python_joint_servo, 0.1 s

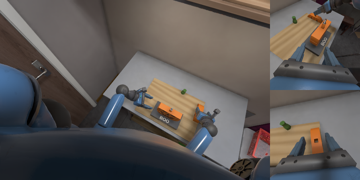R joints 34 -15 100 24 -41 147, 455 -393 84, 73 -17 -66, -22 -97 0, 67. L joints -10 -11 110 50 -81 109, 386 -10 169, 12 -79 -61, -99 -15 0, 64. Torso joints 753. Base. Camera 91 17 899, 44 12 -89, 26 -96 0
right.servo_j([0.588, -0.264, 1.742, 0.426, -0.707, 2.565])
right.gripper.move(0.067)
left.servo_j([-0.179, -0.198, 1.916, 0.867, -1.408, 1.895])
left.gripper.move(0.064)
torso.move(0.753)
base.move(0.000, 0.000, 0.000)

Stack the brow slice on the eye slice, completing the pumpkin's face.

right.servo_j([0.574, -0.241, 1.678, 0.429, -0.658, 2.555])
left.servo_j([-0.180, -0.196, 1.915, 0.867, -1.409, 1.895])
